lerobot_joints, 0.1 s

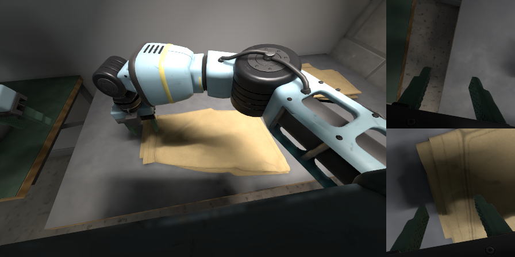R joints 123 -11 -99 63 96 -85 74, 507 113 849, -1 -5 -100, 0 -100 5, 66. L joints 148 72 -109 115 90 -82 42, 493 379 958, 26 1 -97, 0 -100 -1, 55. Torso joints 356. Base. Head -9 54. Camera 203 -11 1247, 58 -9 -81, -15 -99 0
{"right_j1.pos": 122.7, "right_j2.pos": -10.7, "right_j3.pos": -98.9, "right_j4.pos": 63.5, "right_j5.pos": 95.7, "right_j6.pos": -85.5, "right_j7.pos": 74.0, "right_grip.pos": 60, "left_j1.pos": 147.7, "left_j2.pos": 72.3, "left_j3.pos": -108.6, "left_j4.pos": 115.3, "left_j5.pos": 90.0, "left_j6.pos": -82.4, "left_j7.pos": 42.4, "left_grip.pos": 50, "t1.pos": 355.9, "forward.pos": 0.0, "left.pos": 0.0, "turn_left.pos": 0.0, "pan.pos": -8.7, "tilt.pos": 54.4}

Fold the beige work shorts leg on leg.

{"right_j1.pos": 121.9, "right_j2.pos": -10.8, "right_j3.pos": -99.2, "right_j4.pos": 63.3, "right_j5.pos": 95.2, "right_j6.pos": -85.0, "right_j7.pos": 73.9, "right_grip.pos": 60, "left_j1.pos": 147.7, "left_j2.pos": 72.3, "left_j3.pos": -108.6, "left_j4.pos": 115.3, "left_j5.pos": 90.1, "left_j6.pos": -82.4, "left_j7.pos": 42.4, "left_grip.pos": 50, "t1.pos": 355.9, "forward.pos": 0.0, "left.pos": -0.2, "turn_left.pos": 0.0, "pan.pos": -8.6, "tilt.pos": 54.4}
